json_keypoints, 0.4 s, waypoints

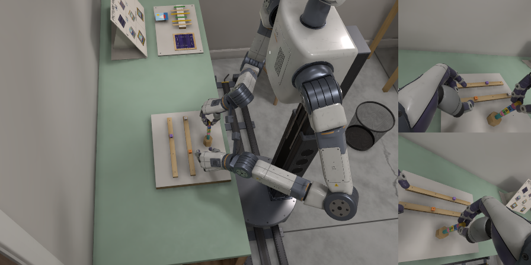R 339 -3 188, 0 0 -100, 91 -41 0, 4, tips 15 37 124, 24 56 125, 6 57 125, -10 43 56, -22 42 51. L 381 132 192, 7 -74 -67, -100 -10 0, 20, tips 15 -22 124, 15 -71 126, 6 -43 74, -10 -41 66, -21 -39 59. Base. Camera 541 828 1388, -10 -55 -83, -99 14 3
{"right": {"points": [339.1, -3.3, 307.6, 328.0, 2.2, 187.7, 350.1, -7.7, 187.6], "thumb": [15.4, 37.3, 124.2], "index": [23.9, 56.2, 125.2], "middle": [6.2, 56.9, 125.2], "ring": [-9.8, 42.8, 56.0], "little": [-21.8, 41.5, 51.0]}, "left": {"points": [372.3, 220.3, 272.3, 360.9, 129.9, 191.7, 400.7, 133.8, 191.6], "thumb": [15.2, -22.2, 124.0], "index": [15.0, -71.2, 125.5], "middle": [5.8, -43.0, 73.8], "ring": [-10.1, -40.7, 66.2], "little": [-21.0, -39.4, 59.4]}, "base": [0.0, 0.0, 0.000]}

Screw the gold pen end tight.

{"right": {"points": [340.0, -2.4, 307.6, 322.5, -3.4, 187.6, 356.7, -1.0, 187.5], "thumb": [15.3, 32.3, 124.6], "index": [23.9, 62.0, 125.3], "middle": [6.5, 62.2, 125.4], "ring": [-10.0, 42.5, 56.1], "little": [-21.5, 41.6, 51.0]}, "left": {"points": [372.5, 220.9, 272.1, 361.0, 130.5, 191.5, 400.8, 134.3, 191.5], "thumb": [15.1, -22.3, 124.0], "index": [14.8, -70.7, 125.5], "middle": [5.7, -43.2, 74.1], "ring": [-10.1, -40.6, 64.8], "little": [-20.6, -39.5, 59.4]}, "base": [0.0, -0.6, 0.000]}
